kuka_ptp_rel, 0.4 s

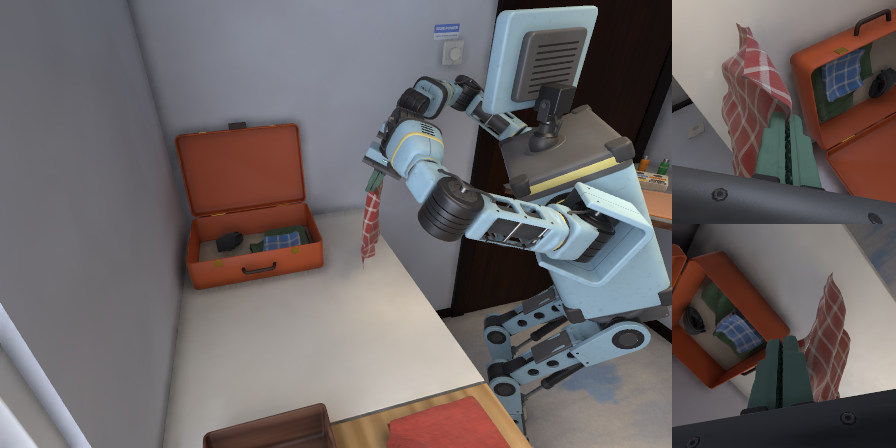R joints 153 27 -101 97 98 -78 -21, 562 -89 321, 42 7 -90, -91 0 -42, 2. L joints 140 31 -83 99 88 -91 -22, 560 108 321, 42 -8 -90, 91 0 42, 2. Torso joints 370. Base. Camera 378 1068 773, 25 -83 -50, -96 -27 -3

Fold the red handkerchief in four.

R: GRIP(0.0)
L: PTP_REL {A1 -0.12, A2 0.70, A3 0.09, A4 0.51, A5 -0.02, A6 -0.03, A7 -0.19}
L: GRIP(5.4)
